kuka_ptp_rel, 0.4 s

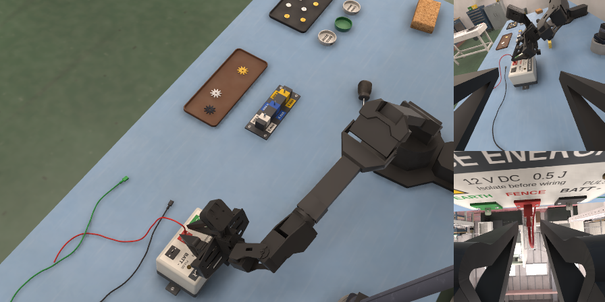R joints 75 45 64 -65 72 103, 374 37 102, 88 -7 -48, 8 100 0, 24. L joints -5 -20 139 73 83 42, 285 297 223, 5 -95 -32, -94 6 -33, 66. Camera 73 540 1242, 24 -52 -82, -87 -49 6

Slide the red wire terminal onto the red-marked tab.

R: PTP_REL {A1 0.66, A2 -2.27, A3 2.22, A4 1.68, A5 -1.27, A6 -1.96}
